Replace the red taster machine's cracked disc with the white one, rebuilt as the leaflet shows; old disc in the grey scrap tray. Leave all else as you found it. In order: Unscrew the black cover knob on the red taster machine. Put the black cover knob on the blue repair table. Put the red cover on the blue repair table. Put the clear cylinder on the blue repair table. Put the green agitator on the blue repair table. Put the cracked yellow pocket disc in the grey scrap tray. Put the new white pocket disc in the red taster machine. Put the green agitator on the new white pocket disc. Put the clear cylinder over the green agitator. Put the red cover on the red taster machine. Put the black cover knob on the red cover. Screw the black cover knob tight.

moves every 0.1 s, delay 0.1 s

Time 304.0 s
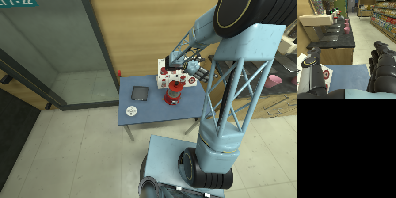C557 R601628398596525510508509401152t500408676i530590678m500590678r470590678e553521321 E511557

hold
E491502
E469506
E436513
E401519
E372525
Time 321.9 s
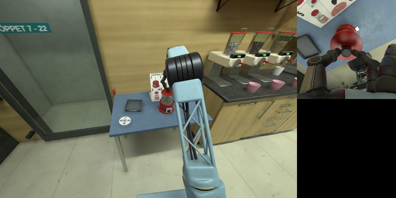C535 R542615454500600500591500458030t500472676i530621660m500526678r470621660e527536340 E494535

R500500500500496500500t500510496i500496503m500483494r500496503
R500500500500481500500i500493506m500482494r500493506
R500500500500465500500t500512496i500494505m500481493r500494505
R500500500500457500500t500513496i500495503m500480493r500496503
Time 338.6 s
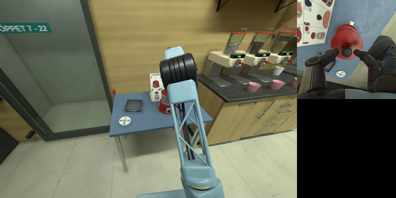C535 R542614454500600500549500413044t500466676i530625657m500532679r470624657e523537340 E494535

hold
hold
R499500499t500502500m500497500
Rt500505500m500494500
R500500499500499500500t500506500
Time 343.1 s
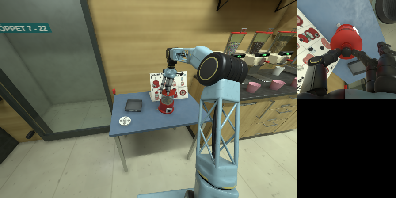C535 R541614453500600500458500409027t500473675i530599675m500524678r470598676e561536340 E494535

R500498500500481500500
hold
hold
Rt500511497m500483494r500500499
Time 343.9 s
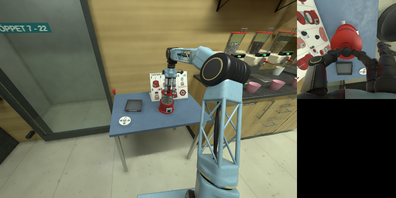C535 R541614453500600499491500400029t500473676i530599675m500525678r470598675e563537341 E494535

R500499500500536500500t500499500m500500499
R500500500500545500500t500497500m500502500
R500500500500547500500t500494500i500509495m500507500r500509495
R500500500500547500500i500515491m500507500r500515491
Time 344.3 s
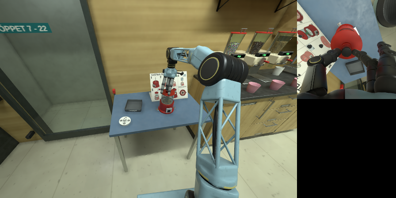C535 R541614454500600500451500413032t500471676i530599675m500527678r470598675e560536340 E494535

R499500500500546499500i500516490m500505500r500516490
R500500500500545499500i500513491m500501500r500513491
R500500500500545500500i500511491r500511491
R501500500500545500500i500509492r500510492
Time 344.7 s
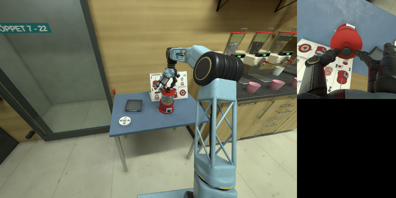C535 R541614454500600500408500462043t500466676i530614666m500533678r470614666e555535340 E494535

R500500500500545500500i500507494
R499500500500545500500r500504496
R500499500500545500500
R500500500500545500500r500501499
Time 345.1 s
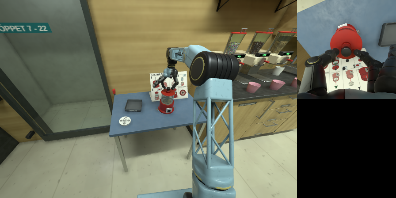C535 R541614454500600500403500526043t500466676i530624657m500532678r470624658e551534339 E494535

R500501500500545499500
R500500499500545499500
R500500500500545500500
R500500500500545500500
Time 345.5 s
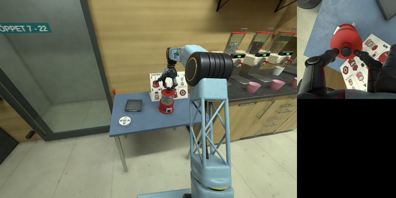C535 R541614454500600500439500579043t500466676i530624657m500532678r470625657e546534339 E494535

R500500500500545500500
R499499500500545500500
R500499500500545500500
R501500500500545500500
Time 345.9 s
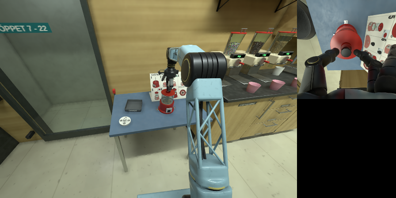C535 R541614454500600500499500600043t500466676i530624657m500532678r470625657e542534339 E494535

R500500499500545500500
R500500499500545500500
R500500500500545500500
R500500500500545499500
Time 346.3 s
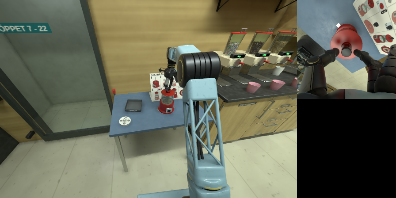C535 R541614454500600500560501580043t500466676i530624657m500532678r470625657e537534339 E494535

R500500500500545499500
R499500500500545500500
R501500500501545500500
R500500500501544500500
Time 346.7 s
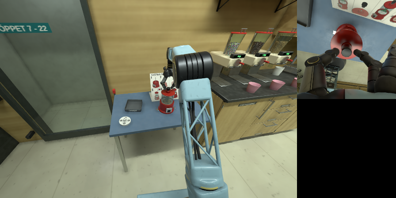C535 R542614454500600500596500527043t500466676i530624657m500532678r470625657e533535339 E494535

R500499499500545499500
R500500500499546500500
R500500500500547500500
R500500500500547499500
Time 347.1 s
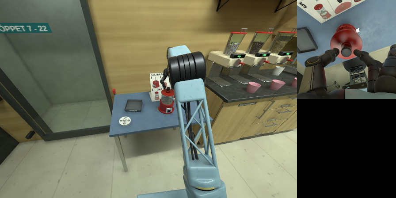C535 R541614454500600500593500464043t500466676i530624657m500532678r470625657e528536339 E494535

R500500499500546499500
R500501500500538500500
R500500499500521500500
R500499500
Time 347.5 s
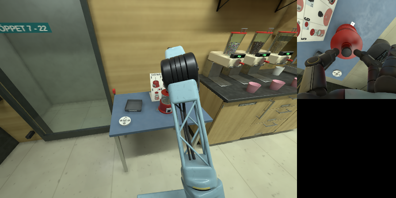C535 R541614453500600500553500415043t500466676i530624657m500532678r470625657e523537340 E494535

hold
hold
Rt500503500m500496500
R500500500t500507500m500494500
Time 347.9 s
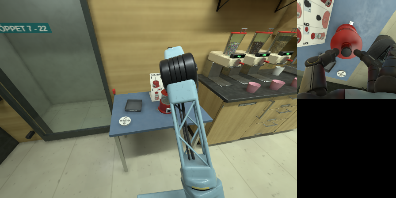C535 R541614454500600500549500413043t500466676i530624657m500532678r470625657e523537340 E494535

R501500500500499500500t500506500
Rt500505500m500494500
Rt500505500m500494500
Rt500502499m500497499
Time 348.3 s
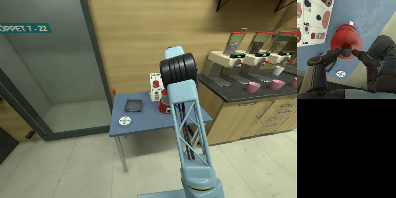C535 R542614454500600500549500413031t500471676i530624657m500526678r470625657e523537340 E494535

R500500500500499500500t500507498i500497503m500490496r500496504
R500500500500496500500t500512496i500493506m500481493r500493506
R500500500500481500500t500515495i500493506m500477491r500493506
R500499500500464500500i500492506r500492506
R500499500500454500500t500515495i500492506m500477491r500492506
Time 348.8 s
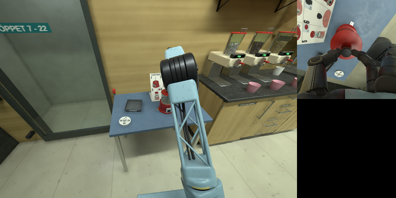C535 R542614454500600500558500419027t500473675i530619662m500524678r470619662e524537340 E494535

R500499500500452501500i500492506r500492506
R501499500500453501500i500492505r500492505
R501499500500454500500i500492505r500492505
R500499500500455500500i500494504r500492505
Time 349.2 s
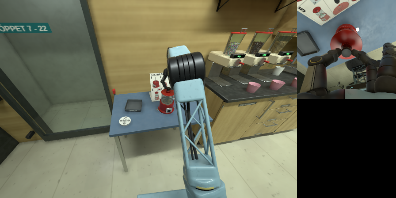C535 R542614454500600500596500472027t500473675i530610668m500524678r470611668e529536340 E494535

R500499500500455500500i500493504r500492505
R501499500500455501500
R501499500500455501500i500497501
R501499500500455500500i500497501
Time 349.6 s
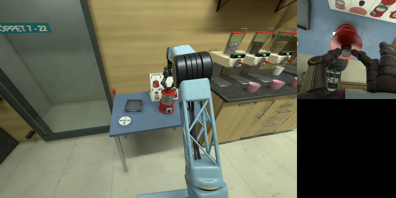C535 R542614454500600500593500536027t500473675i530602673m500524678r470601674e533535339 E494535

R500499500500455500500i500497501
R501499500500455500500i500495502
R501499500500455501500
R501499500500454500500
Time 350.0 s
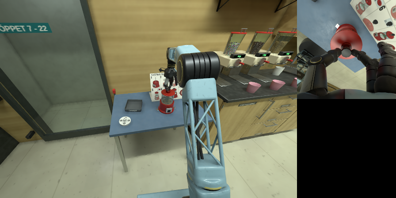C535 R541614454500600500553500585027t500473676i530598675m500523678r470600675e538534339 E494535

R501499500500454500500
R501499500500455500500
R501499500500455500500
R501499500500455500500
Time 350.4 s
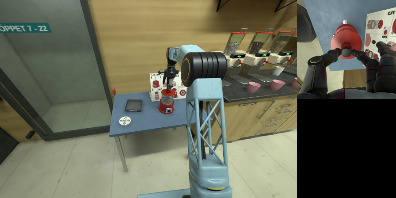C535 R541614454500600500490500600027t500473676i530596676m500524678r470600675e542534339 E494535

R501499501499455500500
R501499501499455500500
R501499501500455500500
R501499500500455501500
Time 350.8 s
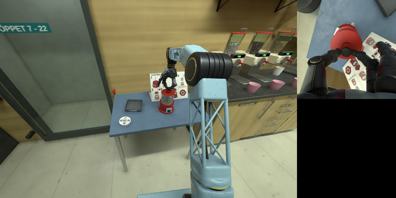C535 R541614454500600499432501573027t500473676i530596676m500523678r470600675e547534339 E494535

R501499500500455500500
R501499501500455500500
R501499501500455500500
R501499501500455500500
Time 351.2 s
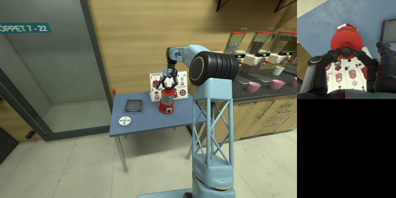C535 R541614454500600500402500518027t500473676i530596676m500524678r470600675e551534339 E494535

R501499500500455500500
R501499500500455500500
R501499501500454500500
R501499501500453500500
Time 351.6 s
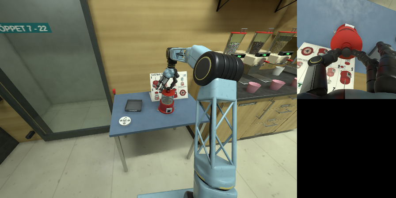C535 R541614453500600500411500455027t500474676i530596676m500524678r470600675e556535340 E494535

R501499500500453500500
R501499500500453500500
R500499500500453500500
R501499500500463501500
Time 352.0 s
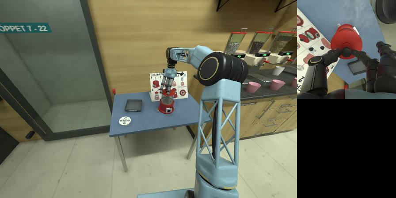C535 R542614453500600500459500409027t500474676i530596676m500524678r470600675e561536340 E494535

R500498500500481501500
hold
hold
Rt500511496i500499500m500483494
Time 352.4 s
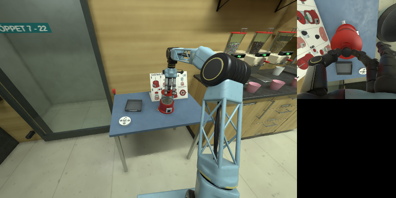C535 R542614453500600500491500400027t500474676i530596676m500524678r470600675e564537341 E494535

Rt500504499m500494499
R500499500500501500500t500499500i500501500m500501500
R500499500500504500500i500501500
R500499500500519500500t500499500
R500499500500535499500t500499500m500500499
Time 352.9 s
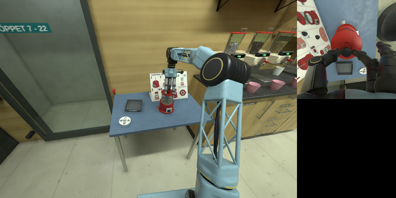C535 R542614454500600500489500401031t500472676i530596676m500526678r470600675e563537341 E494535

R500500500500545499500t500497500m500502500
R500501500500547500500t500494500i500509495m500506500r500508495
R500500500500547500500i500517490m500507500r500514491
R500500500500546500500i500520488m500504500r500515490
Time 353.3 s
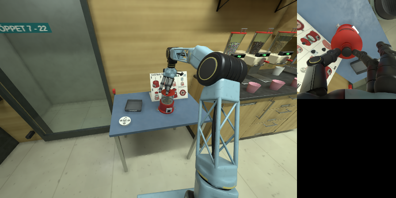C535 R542614454500600500437500423035t500470676i530597675m500528678r470601674e559536340 E494535

R499500500500546500500i500519487r500515490
R500500500500545500500r500512490
R500499500500545499500i500508493r500509492
R500500500500545499500i500505496r500506495
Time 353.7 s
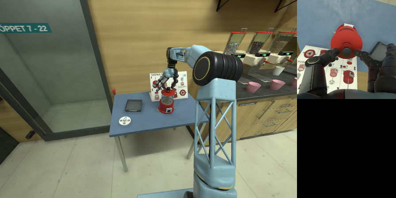C535 R541614454500600500403500478043t500466676i530619661m500532678r470619662e554535340 E494535

R500500500500545500500
R501500500500545500500
R500500500500545500500
R499500500500545500500
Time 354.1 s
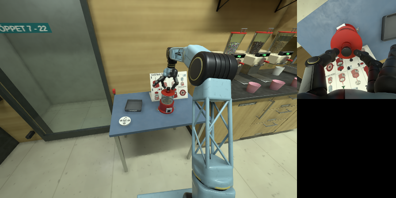C535 R542614454500600500409500541043t500466676i530625657m500532678r470625657e550534339 E494535

R500500500500545500500
R500500500500545500500
R500500500500545500500
R500500500500545500500
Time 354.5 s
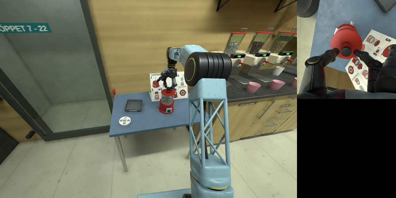C535 R542614454500600500452500588043t500466676i530624657m500532678r470625657e545534339 E494535

R500500500500545499500
R500500500500545500500
R500500500500545500500
R501500499500545500500
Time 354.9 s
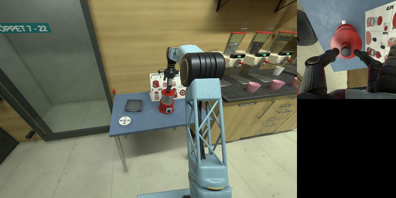C535 R541614454500600500515500599043t500466676i530624657m500532678r470625657e541534339 E494535

R500500500500545500500
R499499500500545500500
R500500500500545499500
R500500500500544499500
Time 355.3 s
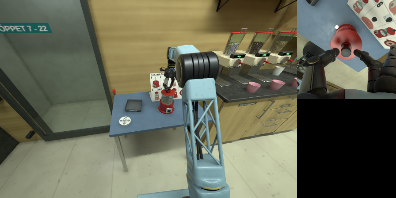C535 R542614454499600500572501569043t500466676i530624657m500532678r470625657e536534339 E494535

R500500500500544500500
R500500500500545500500
R499500499500545500500
R499499499500545499500
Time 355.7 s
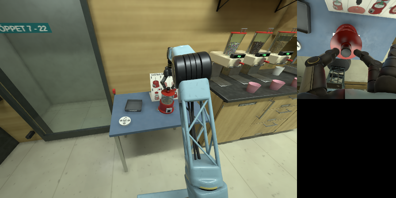C535 R542614454500600500599500512043t500466676i530624657m500532678r470625657e532535340 E494535

R501499500500546499500
R500500500500547500500
R500501500500547500500
R500500499500547499500
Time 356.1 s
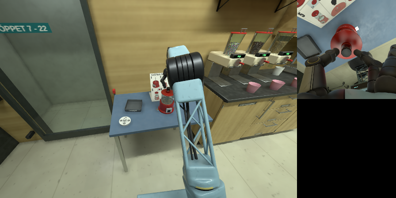C535 R542614454500600500586500449043t500466676i530624657m500532678r470625657e527536340 E494535

R500500500500538499500
R500500500500520500500
R501499500500506500500
hold
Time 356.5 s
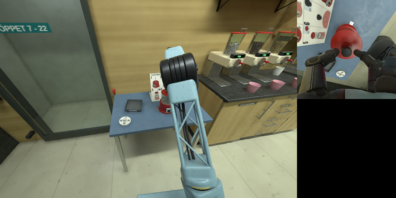C535 R542614454500600500549500413043t500466676i530624657m500532678r470625657e523537340 E494535

R499500500
Rt500503500m500497500
Rt500505500m500494500
Rm500490500
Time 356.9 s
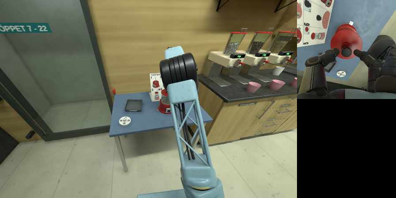C535 R541614454500600500549500413042t500466676i530624657m500532678r470625657e523537340 E494535

R501500500500499500500t500505500m500495500
Rt500505500m500495500
Rt500505500m500501500
Rt500502499m500495499
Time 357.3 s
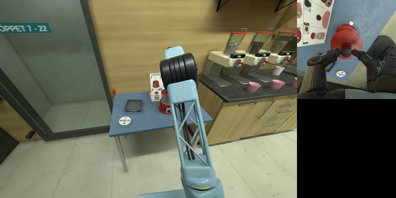C535 R542614454500600500550500413030t500472676i530624657m500526678r470625657e523537340 E494535

R500500500500499500500t500507497i500495504m500486495r500497503
R500500500500491500500t500512495i500493506m500477491r500493506
R500499500500473500500t500514495i500493506m500476491r500491507
R500499500500459500500t500514495i500492506r500492506
R501499500500453501500i500492506r500492506
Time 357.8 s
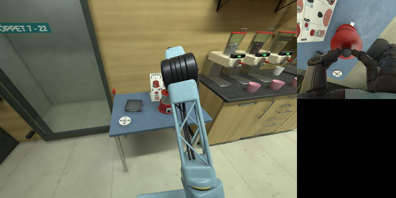C535 R542614454500600500563499422027t500473675i530619662m500524677r470619662e524537340 E494535

R500499500500453501500i500492506r500492505
R500499500500453501500i500492505r500492505
R500499500500453500500i500492505r500492505
R500499500500453500500i500492505r500492505
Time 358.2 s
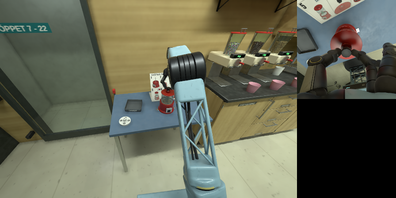C535 R542614454500600500598500479027t500473675i530610669m500524677r470609669e529536340 E494535

R501499500500454500500i500492504r500492505
R501499500500455501500r500492504
R501499500500455501500
R501499500500455501500i500495502
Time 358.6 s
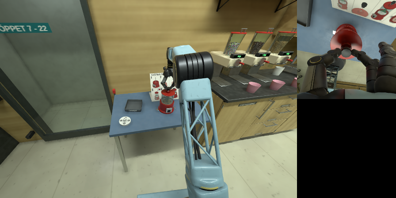C535 R542614454500600500590500543027t500473675i530600674m500523677r470600674e534535339 E494535

R500499500500455500500t500515495r500497501
R501499500500455500500
R501499500500455500500
R501498500500455501500
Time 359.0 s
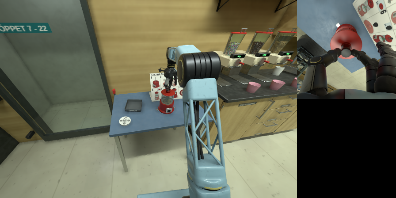C535 R541614454500600500546500589027t500473675i530596676m500523677r470596676e539534339 E494535

R501498500500455501500
R501498500500455500500
R501497500500455500500
R501497500500455500500
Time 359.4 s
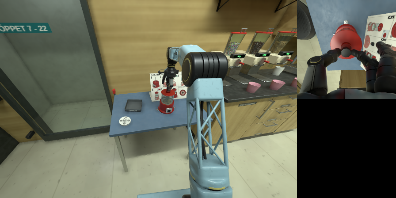C535 R541614454500600500483500599027t500473675i530595676m500523677r470595676e543534339 E494535

R501497501500455500500
R501497501500455500500
R501499500499461500500
R501500500500478500500
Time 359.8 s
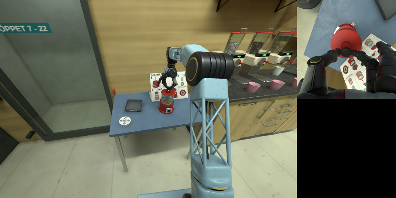C535 R541613454500600500427500568027t500473675i530595676m500523677r470595676e547534339 E494535

R500500500500493500500
hold
hold
R500493500
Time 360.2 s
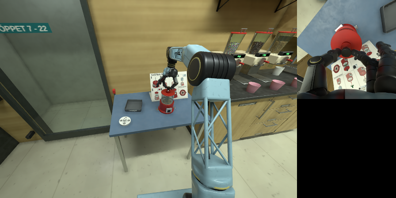C535 R541613454500600500415500552027t500473675i530595676m500523678r470595676e549534339 E494535

R500484500500501500500
R496473499500503500500
R489467496500506500500
R473470492500511500500
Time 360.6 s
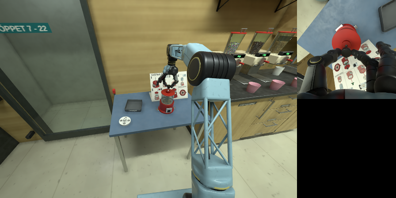C535 R541607454500600500416500554027t500473675i530595676m500523678r470595676e548534339 E494535

R459481487500515500500
R450500485500517500500
R451517485500517500500
R458532487499517500500
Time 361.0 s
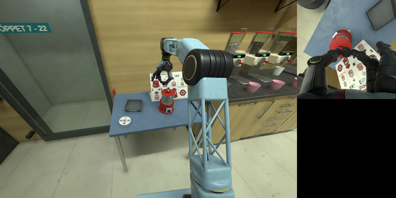C535 R527599449500600500428500569027t500473675i530595676m500523678r470595676e542531335 E494535

R464542488499517500500
R472549491500516500500
R478552493501516500500
R483554494500517501500
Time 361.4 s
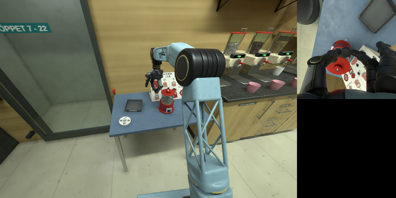C535 R511615445500600499446501584027t500473675i530595676m500523678r470595676e535530334 E494535

R486555495500517501500
R491556497500517500500
R493556497501516500500
R495557498501516500500
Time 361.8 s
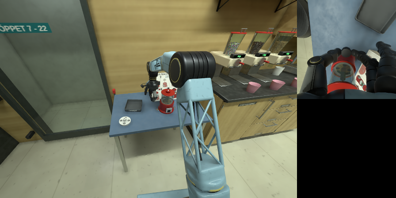C535 R505638443500600499469501595027t500473675i530595676m500523678r470595676e530533337 E494535

R497555498501516500500
R498548499500513500500
R500539499500508500500
R500525500
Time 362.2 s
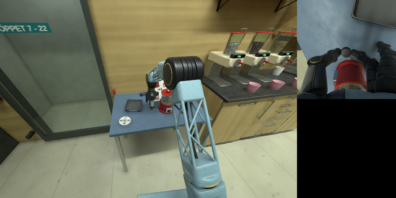C535 R504661442500600499490501600027t500473675i530595676m500523678r470595676e526539343 E494535

R500516500501501501500
R500506500
hold
hold
